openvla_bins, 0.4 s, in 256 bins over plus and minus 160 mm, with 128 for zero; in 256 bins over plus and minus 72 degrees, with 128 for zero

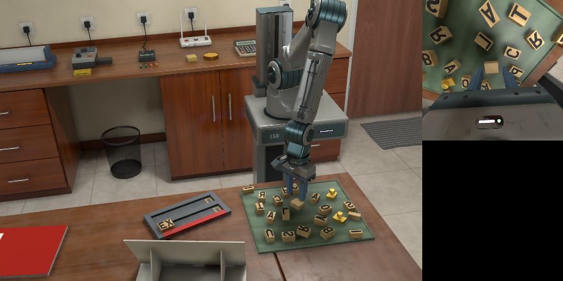R 273 170 1448, 5 87 49, -62 -35 70, 44. Base. Camera 928, -5 -87 -49

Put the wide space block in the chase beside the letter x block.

131 129 128 128 128 128 102 128 128 128
